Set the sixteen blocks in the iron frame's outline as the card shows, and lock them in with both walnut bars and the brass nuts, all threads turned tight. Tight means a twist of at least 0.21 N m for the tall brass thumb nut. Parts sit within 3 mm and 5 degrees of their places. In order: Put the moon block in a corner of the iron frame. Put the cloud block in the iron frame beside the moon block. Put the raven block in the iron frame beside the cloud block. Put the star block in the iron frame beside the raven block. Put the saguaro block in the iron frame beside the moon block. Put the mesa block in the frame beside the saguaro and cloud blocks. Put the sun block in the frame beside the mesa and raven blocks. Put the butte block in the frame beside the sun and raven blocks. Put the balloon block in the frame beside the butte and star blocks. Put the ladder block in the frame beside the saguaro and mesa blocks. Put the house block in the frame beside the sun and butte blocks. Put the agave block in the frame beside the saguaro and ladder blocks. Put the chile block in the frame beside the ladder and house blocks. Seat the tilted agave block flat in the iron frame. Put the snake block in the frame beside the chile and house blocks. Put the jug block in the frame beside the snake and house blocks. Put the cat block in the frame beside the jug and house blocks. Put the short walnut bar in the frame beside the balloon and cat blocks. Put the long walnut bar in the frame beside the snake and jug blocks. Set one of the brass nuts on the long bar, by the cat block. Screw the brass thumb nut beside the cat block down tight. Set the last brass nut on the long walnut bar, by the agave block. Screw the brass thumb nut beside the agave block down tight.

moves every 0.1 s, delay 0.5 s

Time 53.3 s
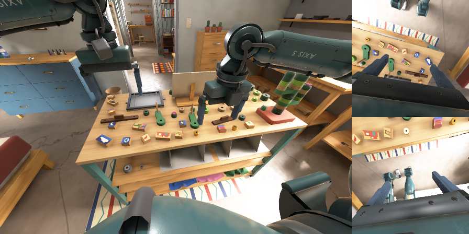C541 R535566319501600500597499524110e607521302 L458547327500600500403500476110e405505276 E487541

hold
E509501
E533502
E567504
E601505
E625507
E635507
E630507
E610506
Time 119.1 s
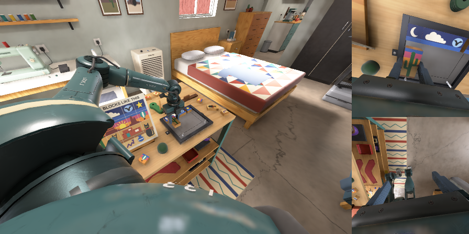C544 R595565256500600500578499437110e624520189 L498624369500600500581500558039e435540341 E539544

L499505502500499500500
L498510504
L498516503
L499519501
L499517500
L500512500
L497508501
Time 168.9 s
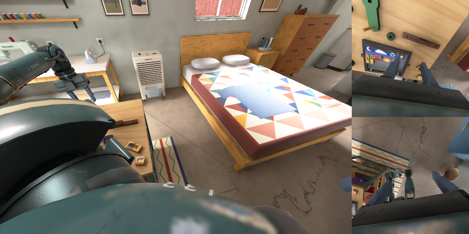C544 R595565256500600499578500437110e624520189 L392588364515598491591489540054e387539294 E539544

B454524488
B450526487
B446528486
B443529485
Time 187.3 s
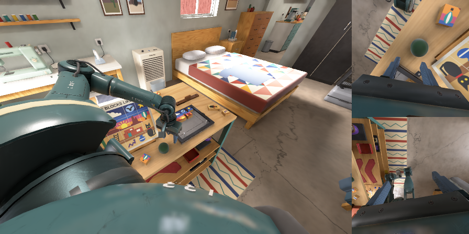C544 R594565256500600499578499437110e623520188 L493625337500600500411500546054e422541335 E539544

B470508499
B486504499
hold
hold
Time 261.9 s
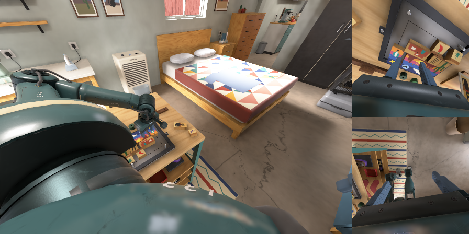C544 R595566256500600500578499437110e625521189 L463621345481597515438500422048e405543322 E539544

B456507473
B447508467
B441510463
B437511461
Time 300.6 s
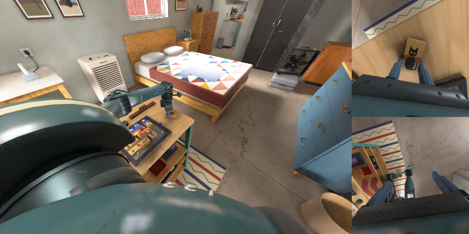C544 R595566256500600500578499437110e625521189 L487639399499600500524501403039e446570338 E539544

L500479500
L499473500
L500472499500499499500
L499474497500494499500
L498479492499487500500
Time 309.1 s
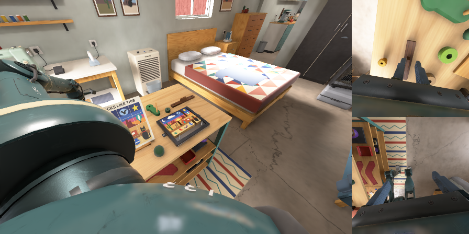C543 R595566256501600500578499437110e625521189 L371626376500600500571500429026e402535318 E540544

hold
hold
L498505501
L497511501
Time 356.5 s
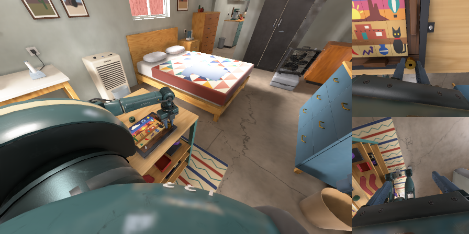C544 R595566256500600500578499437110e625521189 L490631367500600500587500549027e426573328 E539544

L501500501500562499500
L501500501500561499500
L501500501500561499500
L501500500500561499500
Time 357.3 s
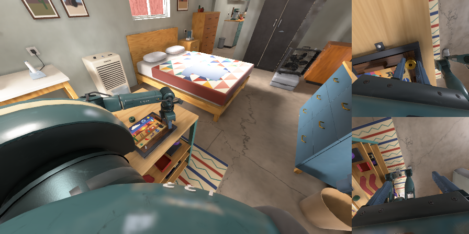C544 R595566256500600500578499437110e625521189 L490632367499600500530500405027e425568331 E539544

L501500500500561499500
L501500500500561499500
L501500500500561499500
L500500500500562499500
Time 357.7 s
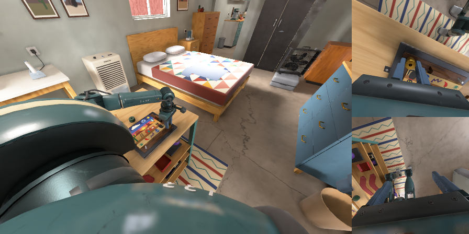C544 R595566256500600500578499437110e625521189 L490632367499600500444500417027e425566331 E539544

L500500500500562499500
L500500500500557499500
L500500500500536499500
L500500500500514500500
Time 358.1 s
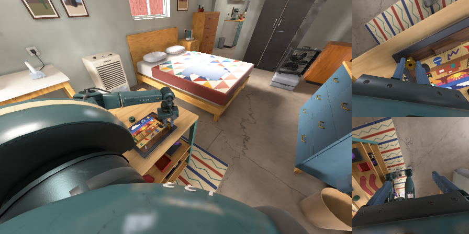C544 R595566256500600500578499437110e625521189 L490632367499600500400499491027e425564332 E539544

hold
hold
L500500500500475500510
L500500500500450500509
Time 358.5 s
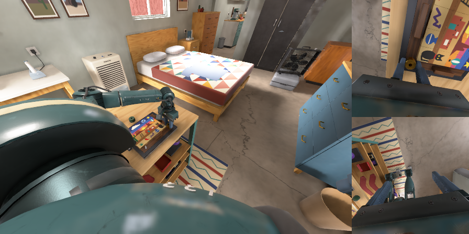C544 R595566256500600500578499437110e625521189 L490632367500600500427500568027e425563333 E539544

L500500499499440500500
L500500500499440500500
L500500500500439500500
L500500500500438501500
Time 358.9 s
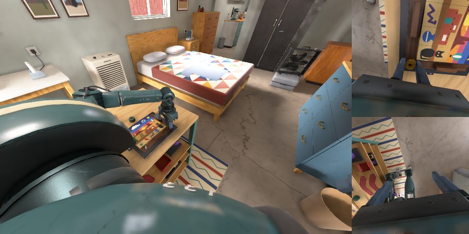C544 R595566256500600500578499437110e625521189 L490632367500600500431500572027e425562333 E539544

L500500500500439500500
L500500500500439500500
L500500500500439500500
L500500500499439500500
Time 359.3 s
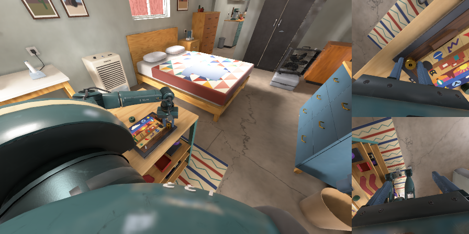C544 R595566256500600500578499437110e625521189 L490632367500600500401500490036e425564332 E539544

L500500500499439500500
L500500500500439500500
L500500500500439501500
L500500500500438500500
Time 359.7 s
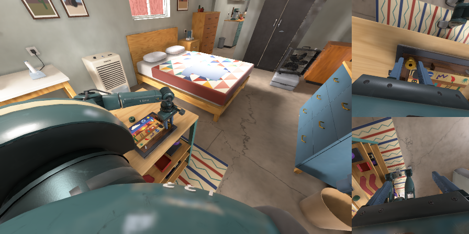C544 R595566256500600500578499437110e625521189 L490632367500600500437500423036e424565331 E539544

L500500500500439500500
L500500500499439500500
L500500500499439500500
L500500500499439501500
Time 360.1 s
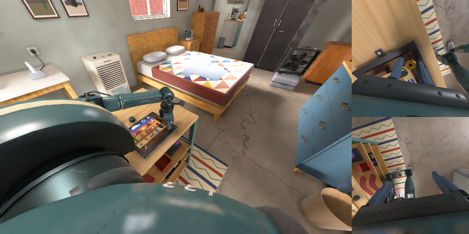C544 R595566256500600500578499437110e625521189 L490632367500600500531500405036e424567331 E539544

L500500500500439501500e502510496
L500500500500439501500
L500500500500439500500
L500500500500439500500
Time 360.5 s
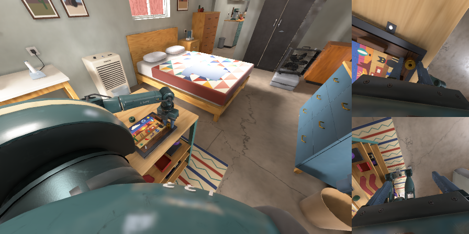C544 R595566256500600500578499437110e625521189 L490632367500600500594500465036e425569330 E539544

L500500500500440500500
L500500500499448500464
L500500500500488500500
L500501500500533500500
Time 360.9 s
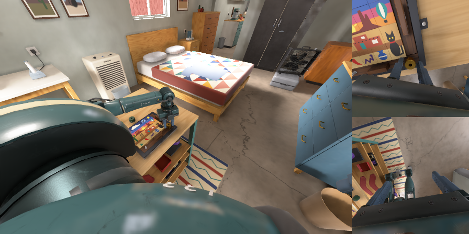C544 R595566256500600500578499437110e625521189 L490631367500600500586500551036e425573328 E539544

L500500500500557500500
L500500500501561500500
L500500500501561500500
L500500501500561500500
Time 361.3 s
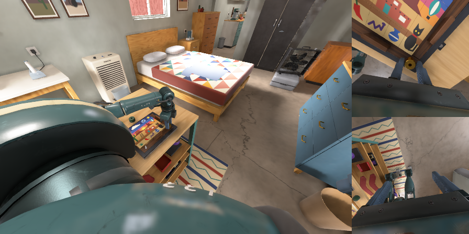C544 R595566256500600500578499437110e625521189 L490631367500600500527500596028e426576327 E539544

L500500501500561499500
L500500501501561499500
L500500500501561499500
L500500500501561499500
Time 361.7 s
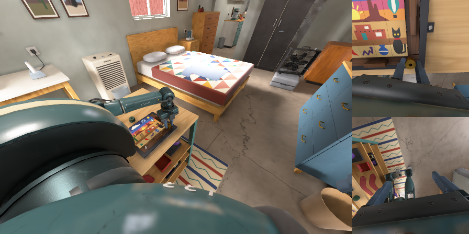C544 R595566256500600500578499437110e625521189 L490631367500600500587500549027e425573328 E539544

L500500500500561499500
L500500500500561500500
L500500500500561500500
L500500500500562499500
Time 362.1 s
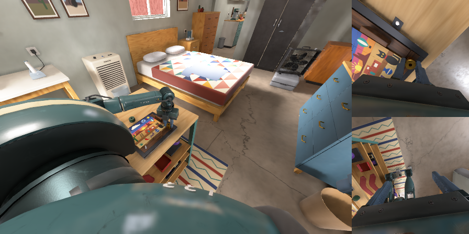C544 R595566256500600500578499437110e625521189 L490632367500600500593500463027e425570330 E539544

L500500500500561499500
L501500500500561500500
L500500500500561500500
L500500500500561499500
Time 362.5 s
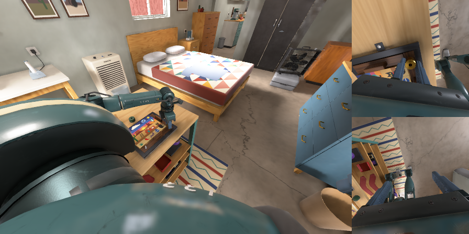C544 R595566256500600500578499437110e625521189 L490632367500600500540500408027e425568331 E539544

L500500500500561499500
L500500500501561499500
L500500500501561499500
L500500500500562499500
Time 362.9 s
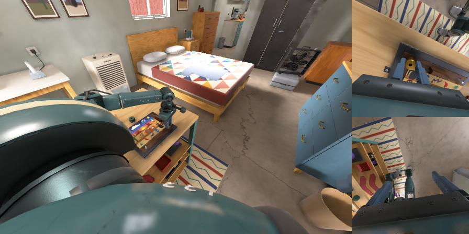C544 R595566256500600500578499437110e625521189 L490632367500600500444500417027e425566331 E539544

L500500500500561500500
L500500500500557499500
L500500500500536499500
L500500500500514500500
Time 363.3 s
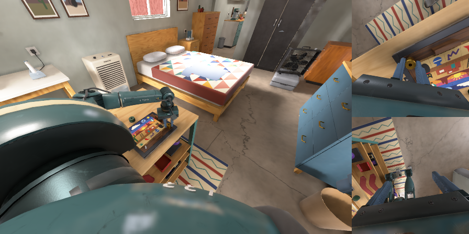C544 R595566256500600500578499437110e625521189 L490632367500600500400500492027e425564332 E539544

hold
hold
L500500500500475500510
L500500500500450500509
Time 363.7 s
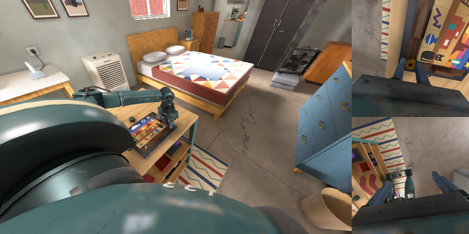C544 R595566256500600500578499437110e625521189 L490632367500600500427500568027e425563333 E539544

L500500500500440500500
L500500500500440500500
L500500500499439500500
L501500500499439500500
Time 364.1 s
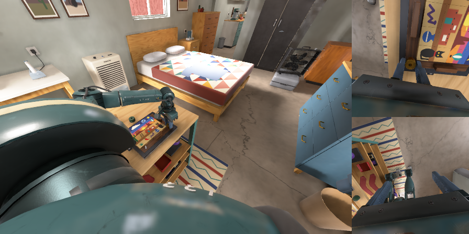C544 R595566256500600500578499437110e625521189 L490632367500600500428500569027e425562333 E539544

L500501500500439501500
L500500500500439501500
L500500500500439500500
L500500500500439500500
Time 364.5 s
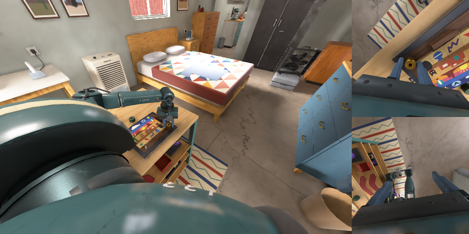C544 R595566256500600500578499437110e625521189 L490632367500600500400500490036e424564332 E539544

L500500500500439500500
L500500500500439500500
L500500499499439500500
L500500500499439500500
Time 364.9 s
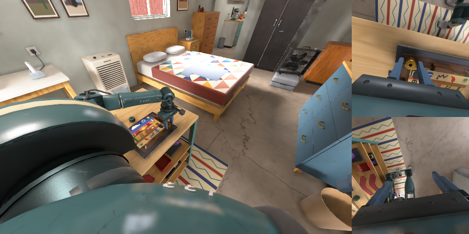C544 R595566256500600500578499437110e625521189 L490632367500600500445500416036e425565331 E539544

L500500500500439500500
L500500500500439501500
L500500500500439501500
L500501500499439500500
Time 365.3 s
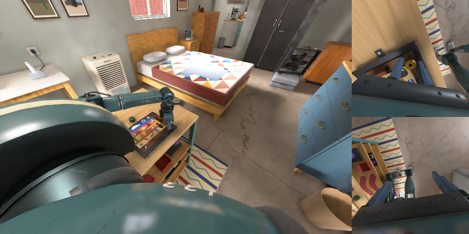C544 R595566256500600500578499437110e625521189 L490632367500600500531500405036e425567331 E539544

L500500500500439500500
L500500500500439501500
L500500500500439500500
L500500500499438500500
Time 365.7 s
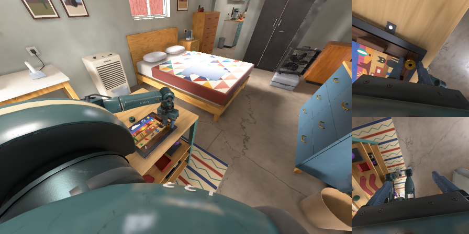C544 R595566256500600500578499437110e625521189 L490632367500600500593500464036e425569330 E539544

L500500500499439500500
L500500500500447500464e504511495
L500500500500488500500
L500500500500533500500
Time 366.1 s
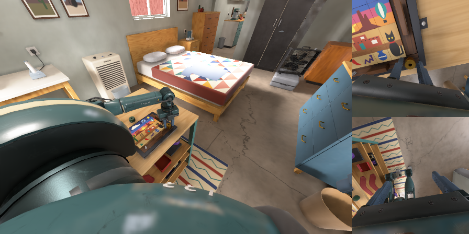C544 R595566256500600500578499437110e625521189 L490632367500600500586500551036e425572329 E539544

L500500500500557500500
L500500501501561500500
L500500501501561500500
L500500501501561500500
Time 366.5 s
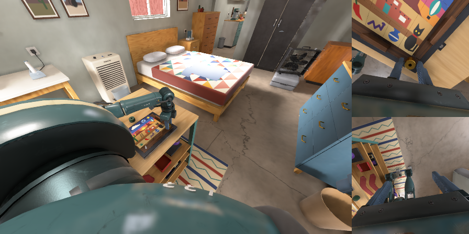C544 R595567256500600500578499437110e625521189 L490632367500600500526500597031e426576327 E539544

L500500501501561499500
L500500501501562499500
L500500501501561499500
L501500501501561499500
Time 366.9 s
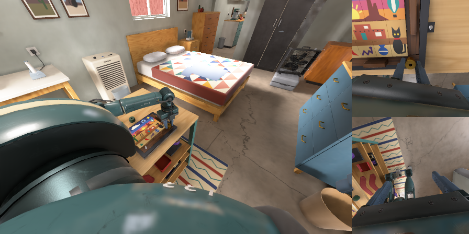C544 R595567256500600500578499437110e625521189 L490632367500600500587500549027e426574328 E539544

L501500501500561499500
L501500501500561499500
L501500500500561499500
L501500500500562499500
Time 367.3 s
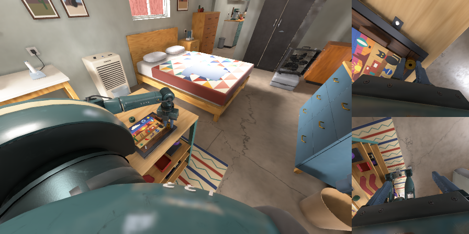C544 R595567256500600500578499437110e625521189 L490632367500600500596500473027e425570329 E539544

L501500500500561499500
L501500500500561499500
L501500500500561499500
L501500500500562499500
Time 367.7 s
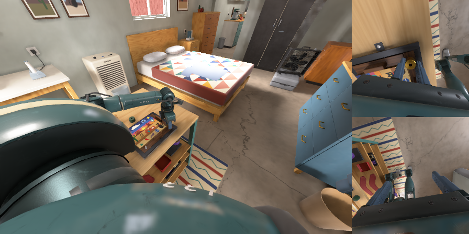C544 R595567256500600500578499437110e625521189 L490632367499600500529500404027e425568331 E539544

L501500500500561499500
L501500500500561499500
L501500500500561499500
L500500500500561499500
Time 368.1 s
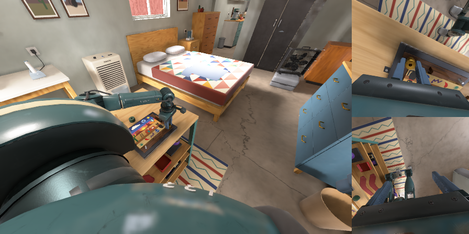C544 R595567256500600500578499437110e625521189 L490632367500600500444500417027e425566331 E539544

L500500500500561499500
L500500500500557499500
L500500500500536499500
L500500500500514499500
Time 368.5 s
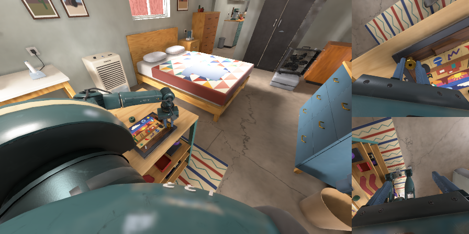C544 R595567256500600500578499437110e625521189 L490632367499600500400499492027e425564332 E539544

hold
hold
L500500500500475500510
L500500500500450500509
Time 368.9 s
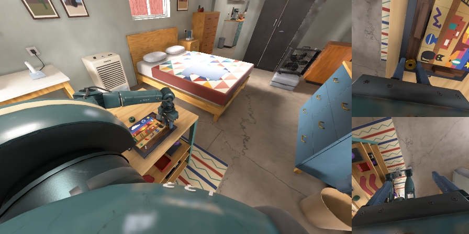C544 R595567256500600500578499437110e625521189 L490632367499600500427500568027e425563333 E539544

L500500499500440500500
L500500500500439500500
L500500500499439500500
L500500500499439500500
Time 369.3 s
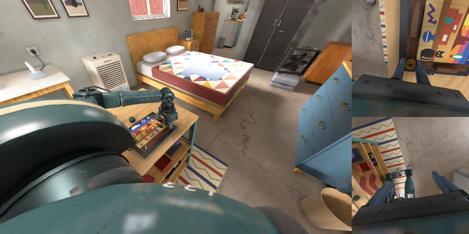C544 R595567256500600500578499437110e625521189 L490632367500600500431500572027e425563333 E539544

L500500500500439500500
L500500500500439500500
L500500500500439500500
L500500500500439500500
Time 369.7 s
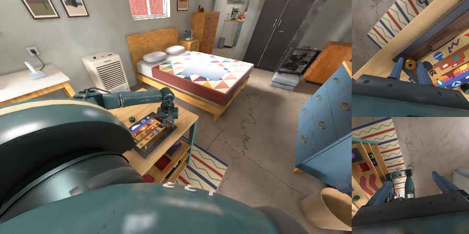C544 R595567256500600500578499437110e625521189 L490632367500600500400500501036e425564332 E539544

L500500500500439500500
L500500500499439500500
L500500499499439500500
L501500500500439501500
